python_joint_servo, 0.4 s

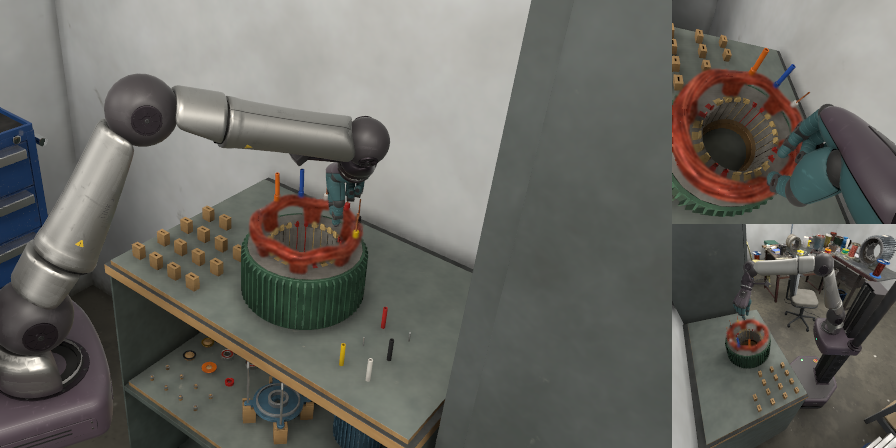R joints -3 32 -12 72 45 74 -90, 607 72 243, 0 0 -100, 32 95 0, 9, tips 15 30 124, 15 64 125, 7 43 74, -10 40 66, -22 39 60. Torso joints 638. Base. Camera 18 -918 951, 43 72 -54, 88 -47 7
arm.servo_j([-0.050, 0.560, -0.207, 1.251, 0.783, 1.284, -1.568])
arm.gripper.move(0.009)
arm.move_thumb(0.015, 0.030, 0.124)
arm.move_index(0.015, 0.064, 0.125)
arm.move_middle(0.007, 0.043, 0.074)
arm.move_ring(-0.010, 0.040, 0.066)
arm.move_little(-0.022, 0.039, 0.060)
torso.move(0.638)
base.move(0.000, 0.000, 0.000)

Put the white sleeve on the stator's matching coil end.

arm.servo_j([0.151, 0.588, -0.250, 1.372, 0.844, 1.224, -1.730])
arm.gripper.move(0.008)
arm.move_little(-0.021, 0.039, 0.059)
